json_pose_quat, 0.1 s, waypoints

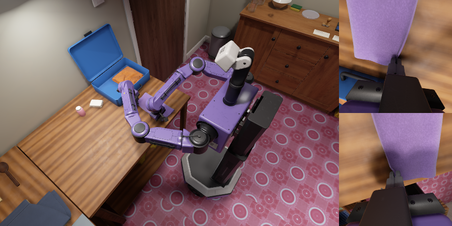R 399 152 18, 0 -18 -98, -3 -98 18, 4. L 618 152 17, 0 -18 -98, -2 98 -18, 3. Base. Camera -75 630 1085, 35 -43 -83, -80 -60 -3
{"right": {"position": [0.399, 0.152, 0.018], "rotation": [0.091, 0.996, -0.017, 0.001], "gripper": 0.004}, "left": {"position": [0.618, 0.152, 0.017], "rotation": [0.000, 0.008, -0.996, 0.091], "gripper": 0.003}, "base": [0.000, 0.000, 0.000]}

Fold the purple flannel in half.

{"right": {"position": [0.399, 0.151, 0.015], "rotation": [0.086, 0.996, -0.017, 0.001], "gripper": 0.006}, "left": {"position": [0.618, 0.151, 0.013], "rotation": [-0.002, 0.009, -0.996, 0.085], "gripper": 0.004}, "base": [0.000, 0.000, 0.001]}
